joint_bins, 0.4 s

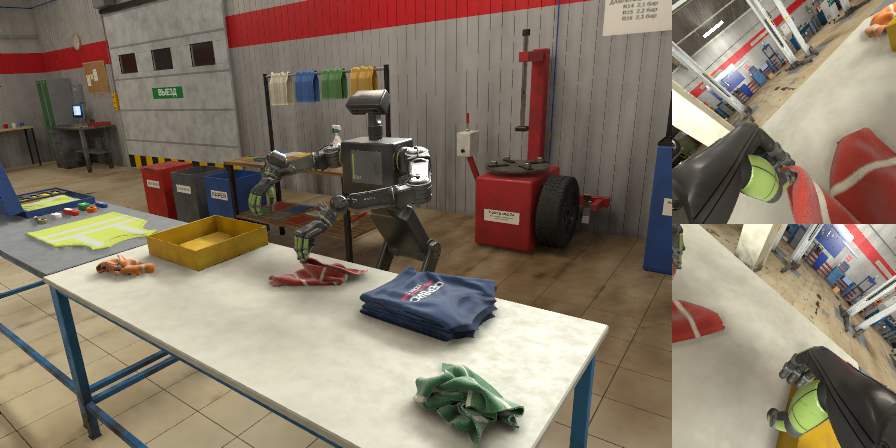R joints 67 54 -54 117 54 -90 53, 501 -235 206, 1 -1 -100, 100 -2 1, 45, tips 15 17 124, 21 77 125, 4 77 125, -13 77 122, -27 79 109. L joints 79 34 -87 79 51 -39 40, 668 113 126, 25 -10 -96, -89 36 -27, 0, tips 15 -36 123, 22 -52 126, 4 -45 125, -12 -47 122, -27 -49 110. Torso joints 405. Base. Camera 1837 1257 729, -73 -61 -29, -63 78 -6

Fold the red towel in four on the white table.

128 128 128 128 128 128 128 120 128 128 128 128 128 128 128 128 128 128 128 128 128 128 128 118 104 129 89 122 149 122 0 128 128 128 128 128 128 128 128 128 128 128 128 128 128 128 128 128 128 128
